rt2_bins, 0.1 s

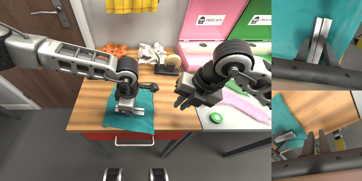R 329 -152 892, 7 20 -98, -33 -92 -21, 13. L 353 24 817, 0 0 -100, -99 15 0, 33. Base. Head 0 52. Camera 115 0 1248, 62 0 -79, 0 -100 0

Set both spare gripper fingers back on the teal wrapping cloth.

0 128 128 128 128 128 128 225 128 128 128 128 128 128 153 128 128 128 128 128
